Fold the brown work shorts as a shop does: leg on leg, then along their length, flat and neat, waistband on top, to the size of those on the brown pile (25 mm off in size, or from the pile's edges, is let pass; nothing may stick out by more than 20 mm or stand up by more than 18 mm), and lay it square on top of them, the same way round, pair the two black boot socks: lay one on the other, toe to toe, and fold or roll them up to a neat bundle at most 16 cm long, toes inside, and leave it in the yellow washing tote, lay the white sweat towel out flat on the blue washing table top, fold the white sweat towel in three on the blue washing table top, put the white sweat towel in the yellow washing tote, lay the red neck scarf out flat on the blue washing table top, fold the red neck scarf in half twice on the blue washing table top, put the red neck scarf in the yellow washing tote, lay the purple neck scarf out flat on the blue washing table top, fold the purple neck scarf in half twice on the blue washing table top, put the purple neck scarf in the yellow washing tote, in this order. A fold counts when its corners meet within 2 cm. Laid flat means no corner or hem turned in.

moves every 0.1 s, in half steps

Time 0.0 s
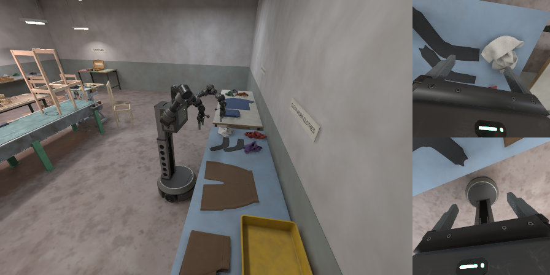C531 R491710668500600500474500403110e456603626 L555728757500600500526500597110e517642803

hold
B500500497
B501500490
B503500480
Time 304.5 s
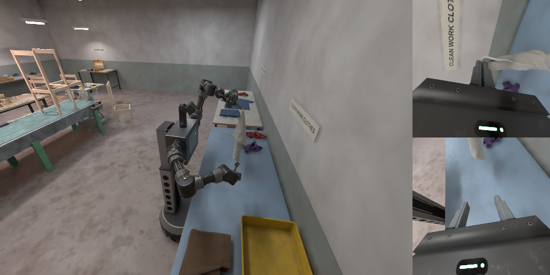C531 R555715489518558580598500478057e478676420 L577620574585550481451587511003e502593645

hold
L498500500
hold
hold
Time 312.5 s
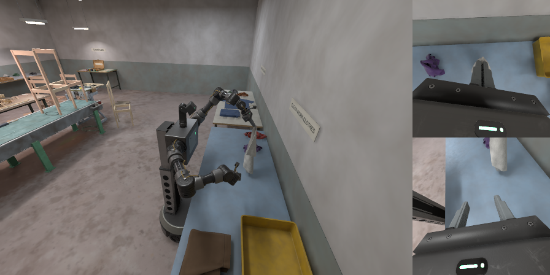C531 R555715489518558580598500478057e478676420 L606659576560579486463513408003e535609639

hold
L498500500
hold
hold
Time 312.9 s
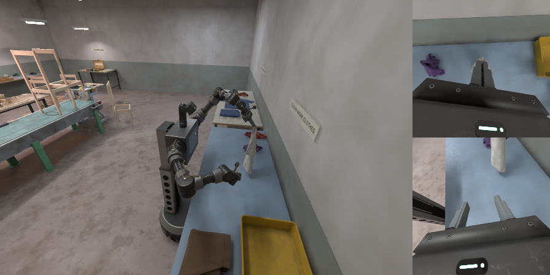C531 R555715489518558580598500478057e478676420 L606659576560579486463513408003e534609639

hold
hold
hold
hold
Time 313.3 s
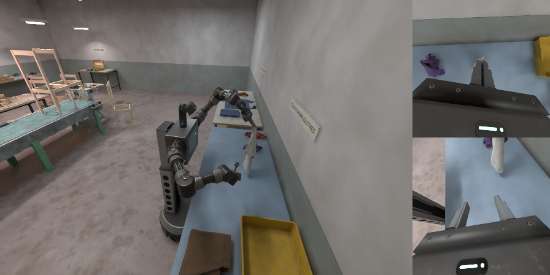C531 R555715489518558580598500478057e478676420 L606659576560579486463513408003e535609639

hold
hold
hold
hold
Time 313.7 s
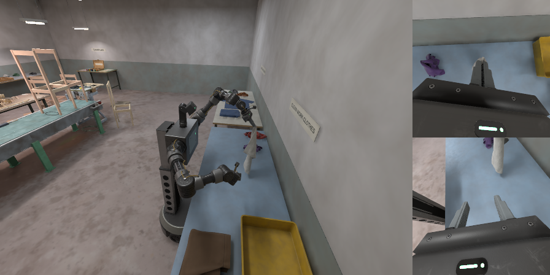C531 R555715489518558580598500478057e478676420 L606659576560579486463513408003e534609639

hold
hold
hold
hold
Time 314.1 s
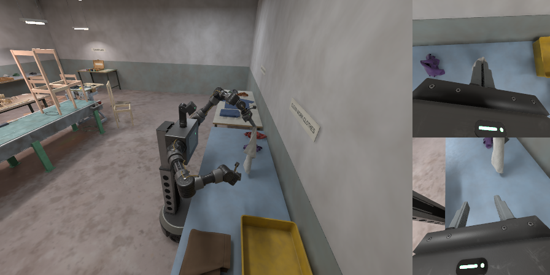C531 R555715489518558580598500478057e478676420 L606659576560579486463513408003e534609639

hold
hold
hold
hold
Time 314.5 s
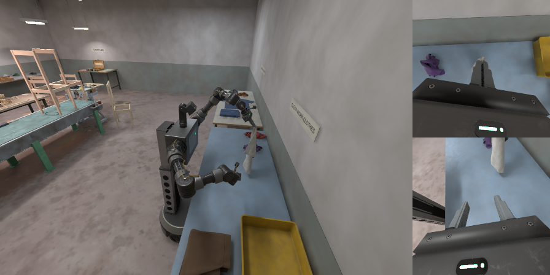C531 R555715489518558580598500478057e478676420 L606659576560579486463513408003e534609639

hold
hold
hold
hold
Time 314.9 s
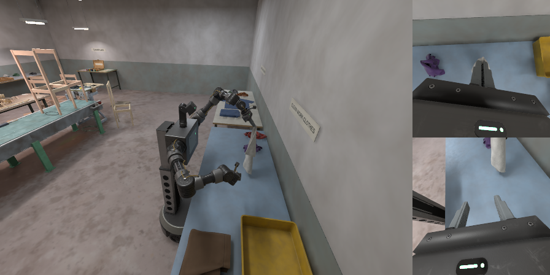C531 R555715489518558580598500478057e478676420 L606659576560579486463513408003e534609639

hold
hold
hold
hold
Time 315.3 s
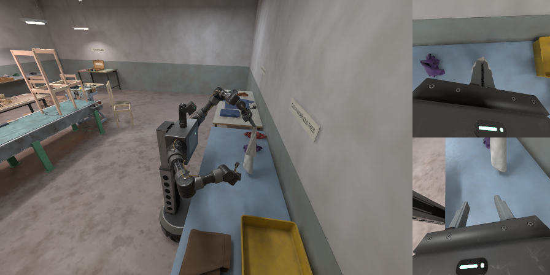C531 R555715489518558580598500478057e478676420 L606659576560579486463513408003e534609639

hold
hold
hold
hold
hold
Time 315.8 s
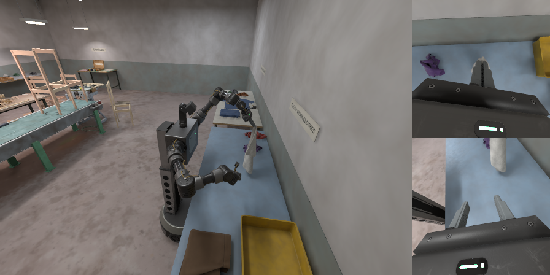C531 R555715489518558580598500478057e478676420 L606659576560579486463513408003e534609639

hold
hold
hold
hold
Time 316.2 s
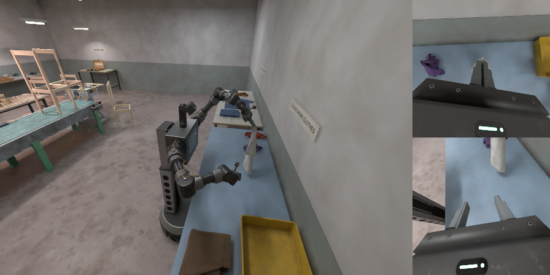C531 R555715489518558580598500478057e478676420 L606659576560579486463513408003e534609639

hold
hold
hold
hold
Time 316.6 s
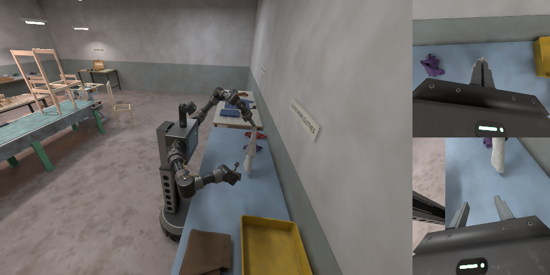C531 R555715489518558580598500478057e478676420 L606659576560579486463513408003e534609639

hold
hold
hold
hold
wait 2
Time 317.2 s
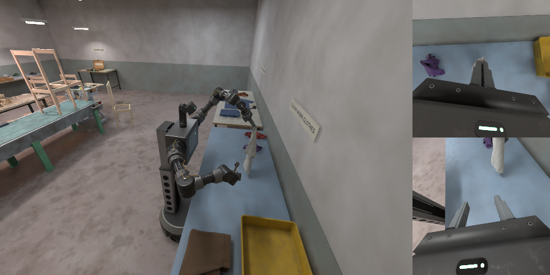C531 R555715489518558580598500478057e478676420 L606659576560579486463513408003e534609639

R501500506502502500500
R500500514502504500500
R502502526504506497500
R504502536505510495497
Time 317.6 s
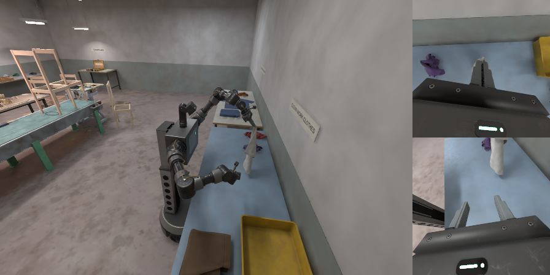C531 R555715493521556580597500475057e477678420 L606659576560579486463513408003e534609639

R508506549509514494500
R510504563513518494500
R514506573515522494500
R517506580517524491497
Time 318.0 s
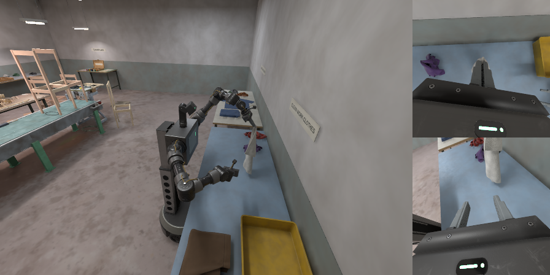C531 R558717506534548581592498462051e477684420 L606659576560579487463513408003e534609639

R521506582517526491500
R523508581517526491500e530534513
R523508581518526489500e535534517
R523508579518526489497e542546524
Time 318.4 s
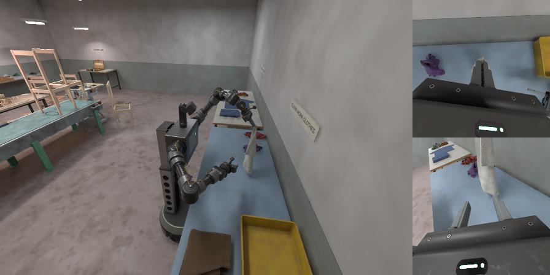C531 R563718523552535578584498445048e483691422 L606659576560579487463513408003e534609639

R524506577519528491500e549554531
R526508577517528491497
R530510574514528488500
R531510568512530486497
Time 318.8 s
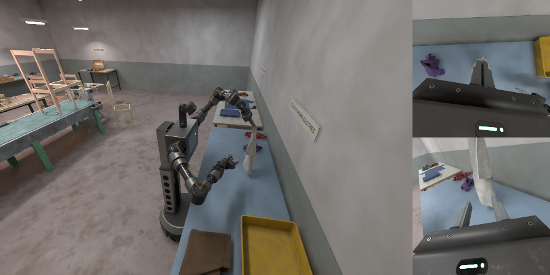C531 R569720538568522570571499430042e494703430 L606659576560579487463513408003e534609639

R535512565512530486500
R536510561512530486500
R542510558512530484500
R543508554510530486495e527620607
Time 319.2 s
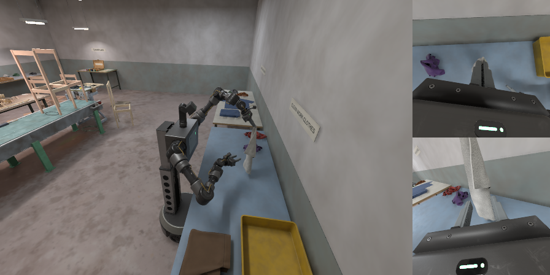C531 R577722550583510555555499417037e503724446 L606659576560579487463513408003e534609639

R544506548508526489500e523596604
R545502539505520491500
R543502530
R538500520502504498500
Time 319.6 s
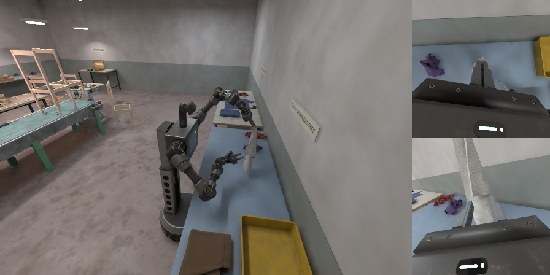C531 R586722558589504546546500411037e508738463 L606659576560579486463513408003e535609639

R528498512
R515500508
R507500503
hold
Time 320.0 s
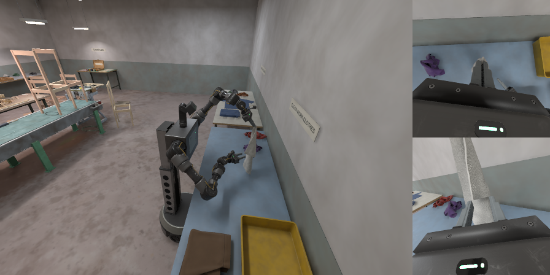C531 R589722559589504545545500411037e510737465 L606659576560579486463513408003e535609639

hold
R500500500
hold
hold
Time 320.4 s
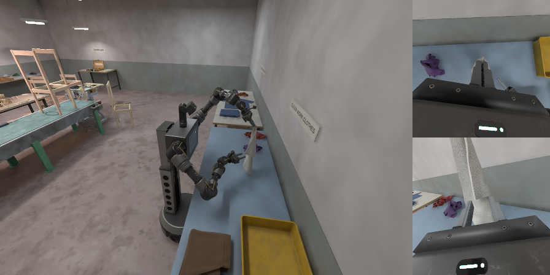C531 R589722559589504545546500411037e510737465 L606659576560579486463513408003e535609639

hold
hold
hold
hold
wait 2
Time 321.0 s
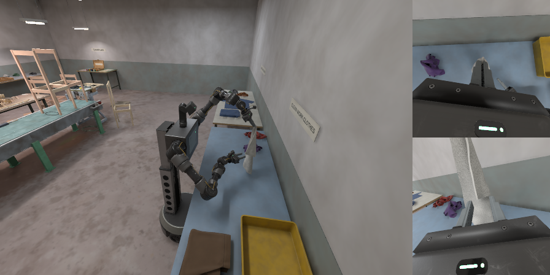C531 R589722559589504546546500411037e510737465 L606659576560579486463513408003e535609639

hold
hold
hold
hold
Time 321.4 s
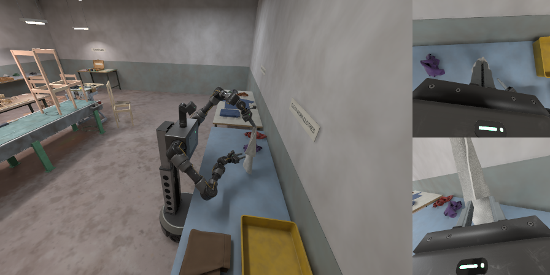C531 R589722559589504545546500411037e510737465 L606659576560579486463513408003e535609639

hold
hold
hold
hold
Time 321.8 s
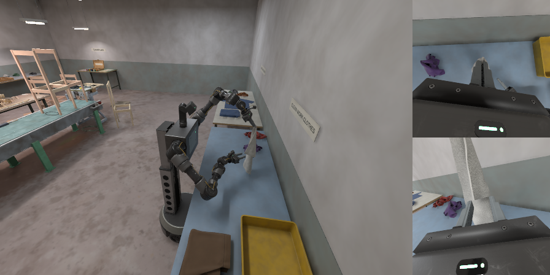C531 R589722559589504545546500411037e510737465 L606659576560579486463513408003e535609639

hold
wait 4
R501498504
R503498506
R510498511
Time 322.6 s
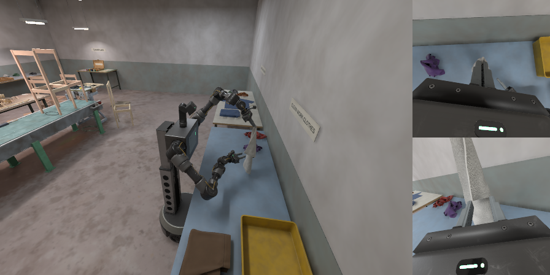C531 R589722560589504546546500411037e511737466 L606659576560579486463513408003e535609639

R515498516500500500497
R519498519
R524498521
R525500516
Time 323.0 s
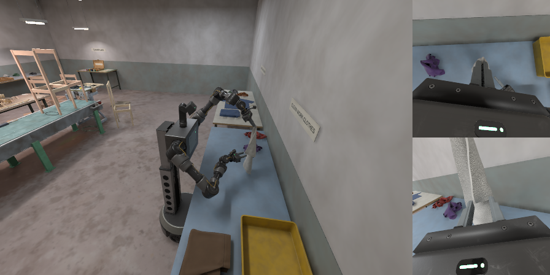C531 R593722563589504545545500411034e514737470 L606659576560579487463513408003e535609639

R522500511
R515500506
R509498505
R502498502500500500497
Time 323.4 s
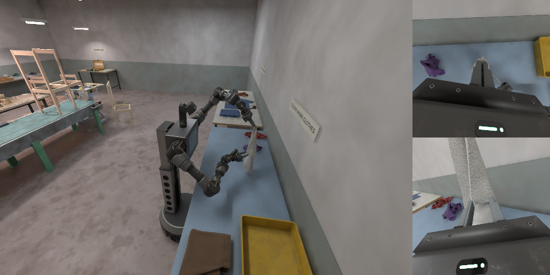C531 R597722565589504545545500411034e516736472 L606659576560579486463513408003e535609639

R500500500500500500497
R500500500500500500497
R500500500
hold
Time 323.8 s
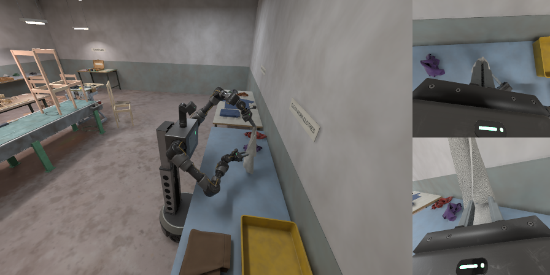C531 R597722565589504545546500411031e516736472 L606659576560579486463513408003e535609639

hold
hold
R498500500500500500483
hold
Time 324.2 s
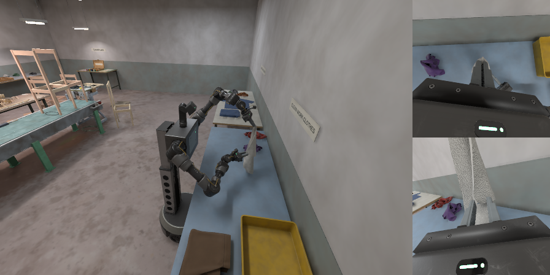C531 R597722565589504545546500411017e516736472 L606659576560579486463513408003e535609639

R500500500
hold
R500498500500500500486
hold
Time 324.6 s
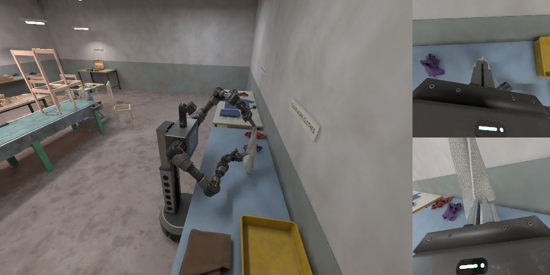C531 R597722565589504545546500411000e516736472 L606659576560579486463513408003e535609639

hold
hold
hold
hold
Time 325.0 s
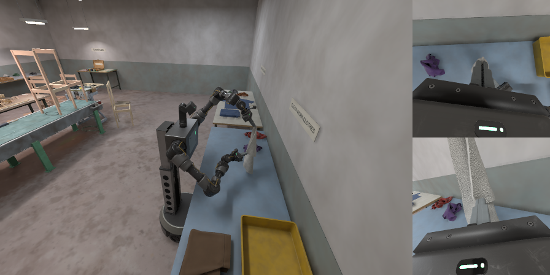C531 R597722565589504545546500411000e516736472 L606659576560579486463513408003e535609639

hold
hold
hold
hold
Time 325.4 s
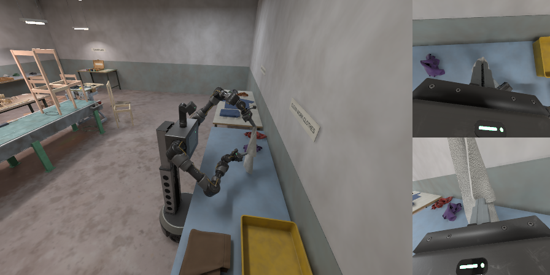C531 R597722565589504545546500411000e516736472 L606659576560579486463513408003e535609639

hold
hold
hold
hold
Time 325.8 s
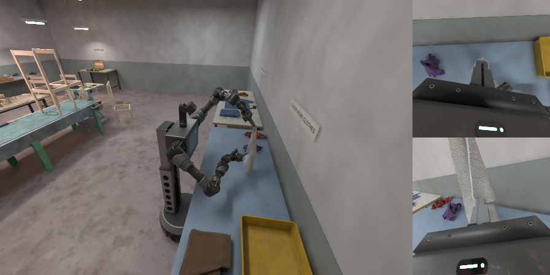C531 R597722565589504545546500411000e516736472 L606659576560579486463513408003e535609639

hold
R495500497
R489500494500500500510
R478500489500500500508e492502485
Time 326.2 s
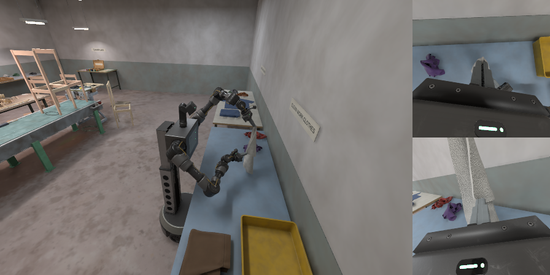C531 R596722564589504545545500411000e515736471 L606659576560579486463513408003e535609639

R470500487500500500536e489504482
R467500485e485506480
R467500485500500500540
R474498490500500500539
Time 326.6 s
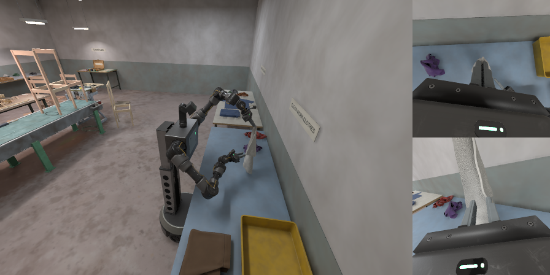C531 R590722562589504546546500411030e512737468 L606659576560579486463513408003e534609639

R483500495
R492500499
hold
hold
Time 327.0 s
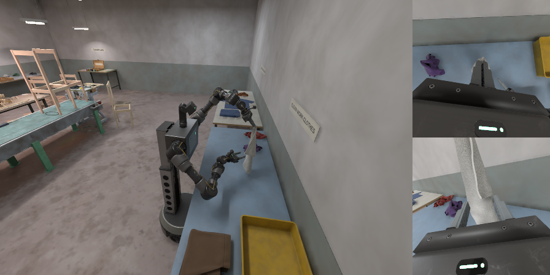C531 R587722561589504545546500411054e511738467 L606659576560579486463513408003e534609639

hold
hold
hold
hold
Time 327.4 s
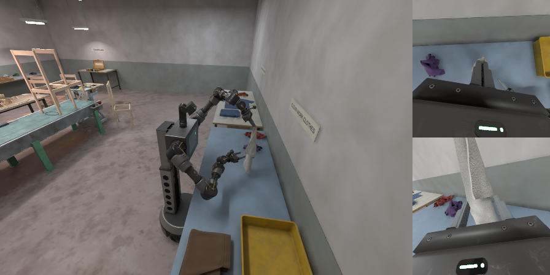C531 R587722561589504545546500411054e511738467 L606659576560579486463513408003e534609639

hold
hold
hold
hold
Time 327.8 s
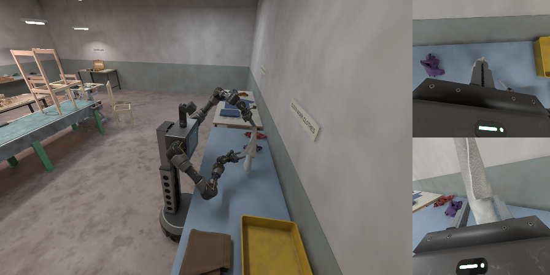C531 R587722561589504545546500411054e511738467 L606659576560579486463513408003e534609639

hold
hold
hold
hold
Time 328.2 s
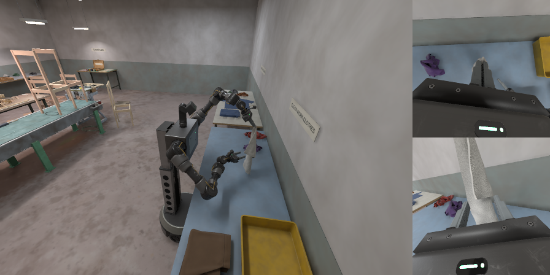C531 R587722561589504545546500411054e511738467 L606659576560579486463513408003e534609639

hold
hold
hold
hold
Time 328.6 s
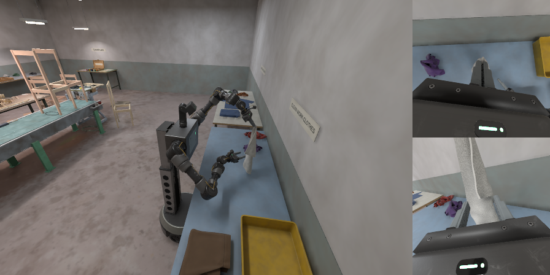C531 R587722561589504545546500411054e511738467 L606659576560579486463513408003e534609639

hold
hold
hold
hold
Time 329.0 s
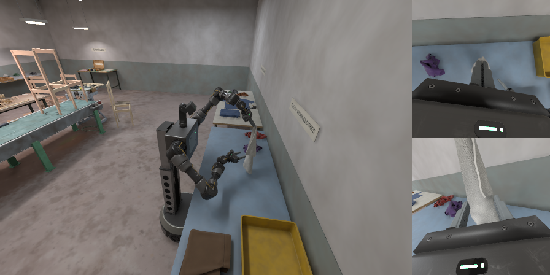C531 R587722561589504545546500411054e511738467 L606659576560579486463513408003e534609639

hold
hold
hold
hold
R502500502
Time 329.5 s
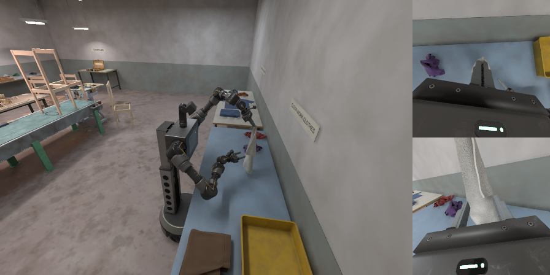C531 R587722561589504545546500411054e511738467 L606659576560579486463513408003e534609639

R507500503500500500506
R513500504
R521500507
R528500510
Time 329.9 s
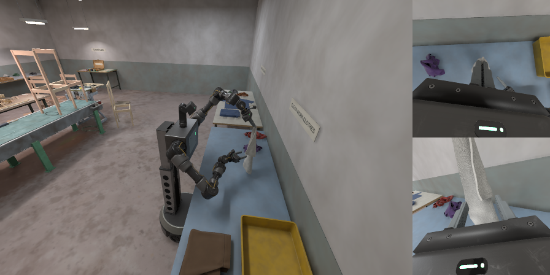C531 R591722562589504545545500411060e512737468 L606659576560579487463513408003e534609639

R530500513
R527500514
R522498513
R515498508
